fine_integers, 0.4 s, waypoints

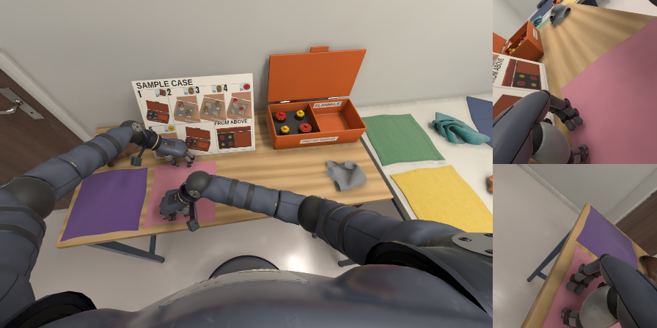R 350 193 866, 1 2 -100, 3 100 2, 24, tips 15 26 124, 24 65 126, 6 66 125, -10 40 66, -22 39 60. L 560 187 866, 0 -2 -100, 3 100 -2, 27, tips 15 -25 124, 24 -67 125, 7 -67 125, -10 -40 66, -22 -39 60. Base. Head -8 58. Camera 118 -9 1525, 52 -7 -85, -14 -99 0
35000,19316,86609,532,31362,373,2446,1512,2611,12410,2382,6494,12575,635,6619,12527,-990,4043,6602,-2175,3892,5957,55993,18749,86561,494,31399,-340,2700,1470,-2501,12415,2359,-6726,12501,658,-6676,12506,-985,-3995,6617,-2170,-3867,5965,0,0,0,-1385,10132

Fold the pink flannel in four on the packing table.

35029,19319,86605,533,31365,377,1038,1516,3205,12418,2388,5466,12526,635,5800,12533,-991,4047,6605,-2156,3886,5958,55996,18728,86458,496,31407,-367,1466,1462,-3108,12420,2361,-6066,12506,658,-5843,12514,-1070,-4000,6577,-2151,-3860,5959,-1,-5,0,-1385,10122
